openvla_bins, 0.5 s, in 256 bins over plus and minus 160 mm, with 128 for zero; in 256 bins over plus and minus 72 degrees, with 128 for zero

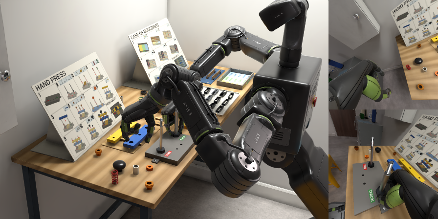R 43 86 1650, 15 99 6, -91 16 -38, 12, tips 15 28 124, 16 66 125, 6 45 63, -10 42 56, -22 41 52. L -77 81 1209, -2 90 44, 99 6 -8, 26, tips 15 -18 124, 15 -75 125, 6 -43 74, -10 -40 66, -22 -39 60. Base. Camera 828, 2 -90 -43

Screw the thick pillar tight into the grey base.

129 128 128 128 140 134 0 128 128 128 128 128 128 128 128 128 128 128 128 128 129 127 128 128 128 128 128 128 69 128 128 128 128 128 128 128 128 128 128 128 128 128 128 128 128 128 128
